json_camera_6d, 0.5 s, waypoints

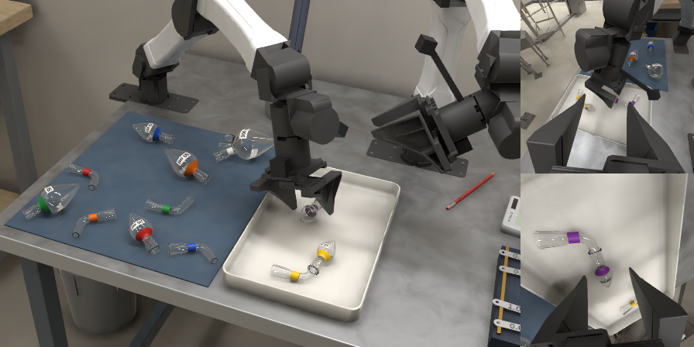R 90 56 1149, 12 94 32, 82 9 -56, 70. L 186 -75 1034, -87 40 29, 16 -33 93, 70. Camera 738, 4 -81 -58
{"right": {"position": [0.090, 0.056, 1.149], "rotation": [0.556, -0.327, 0.764, 0.823, 0.088, -0.561], "gripper": 0.070}, "left": {"position": [0.186, -0.075, 1.034], "rotation": [-0.470, -0.855, -0.219, 0.164, -0.328, 0.930], "gripper": 0.070}}

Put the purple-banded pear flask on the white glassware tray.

{"right": {"position": [0.086, -0.033, 1.097], "rotation": [0.561, -0.301, 0.771, 0.817, 0.051, -0.574], "gripper": 0.070}, "left": {"position": [0.186, -0.075, 1.035], "rotation": [-0.469, -0.855, -0.220, 0.165, -0.329, 0.930], "gripper": 0.070}}
